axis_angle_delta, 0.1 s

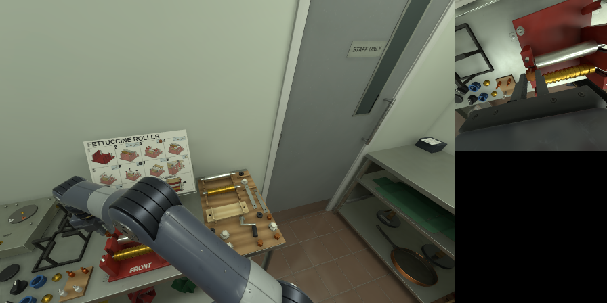R 442 484 151, 0 -1 -100, 1 -100 1, 19. Base. Camera 26 134 748, 78 -20 -59, -25 -97 0

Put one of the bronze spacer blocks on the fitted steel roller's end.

position: 0.0 0.0 0.0; rotation: -0.30 0.14 0.94 0.1; gripper: 1.1
base: 0.0 0.0 0.0
